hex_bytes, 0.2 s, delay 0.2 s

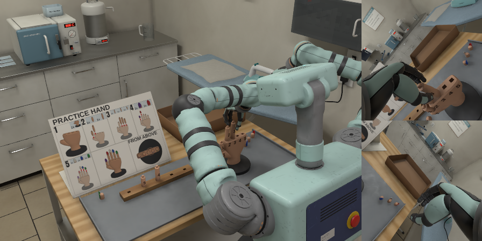R 372 607 1313, 0 100 0, -61 0 79, 28, tips 13 19 104, 18 60 105, 3 60 105. L 180 680 1171, -2 100 2, 53 3 -85, 27, tips 13 -19 104, 18 -59 105, 4 -59 106. Base. Camera 881, -1 49 87, 100 3 0

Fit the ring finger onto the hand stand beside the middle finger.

800800800800800800A5F80080080080080080080080080077C7DB6F5800800800A76800800800800800800800800800800800800
